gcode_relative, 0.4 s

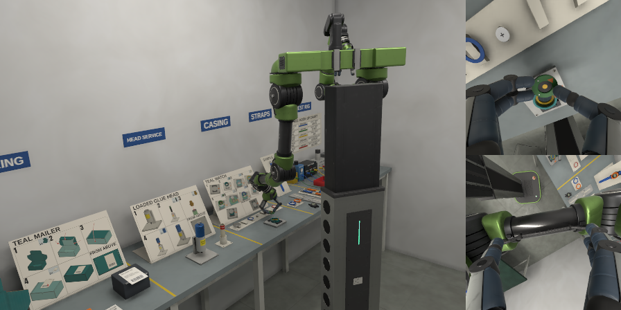R 277 -197 1652, 0 0 -100, 100 0 0, 126, tips 0 -75 146, 12 74 147, -12 74 147. L 444 186 850, 1 -4 -100, -2 -100 4, 26, tips 0 22 130, 12 -21 131, -12 -20 130. Base. Camera -1396 833 1673, 95 -22 -23, -24 -97 -6

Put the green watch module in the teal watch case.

T2 G91 G1 X-32.6 Y-5.2 Z-8.1 A-0.2 B-0.1 C-19.9 S10.7
